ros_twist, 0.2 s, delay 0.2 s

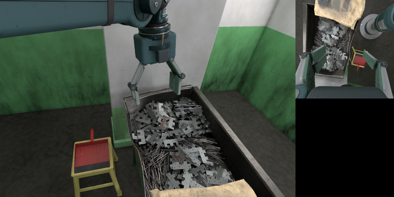R 622 -59 1195, 2 -12 -99, -83 55 -8, 137. Camera 185 -266 1561, 68 38 -63, 52 -85 6

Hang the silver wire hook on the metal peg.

twist: {linear: {x: 0.135, y: 0.059, z: -0.045}, angular: {x: -0.22, y: 0.13, z: 1.18}}
gripper: {position: 0.119}
